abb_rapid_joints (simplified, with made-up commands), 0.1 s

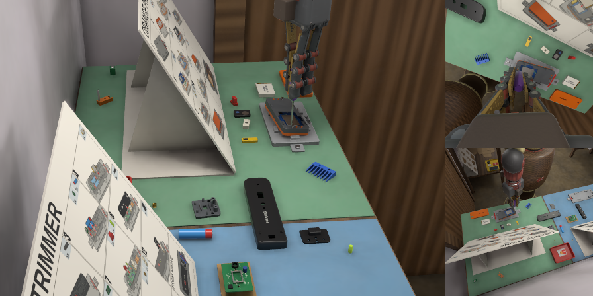R joints 45 9 38 101 0 33 -57, 373 -340 917, -1 0 -100, 22 -98 -1, 14. Torso joints 246. Base. Camera 839 571 1418, -29 -80 -53, -94 33 2
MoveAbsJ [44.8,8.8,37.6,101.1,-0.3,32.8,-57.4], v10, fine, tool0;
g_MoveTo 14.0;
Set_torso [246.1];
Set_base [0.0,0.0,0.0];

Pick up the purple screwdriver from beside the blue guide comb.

MoveAbsJ [44.6,8.7,37.8,101.2,-0.6,32.2,-60.1], v20, fine, tool0;
g_MoveTo 4.9;
Set_base [0.0,0.1,0.0];
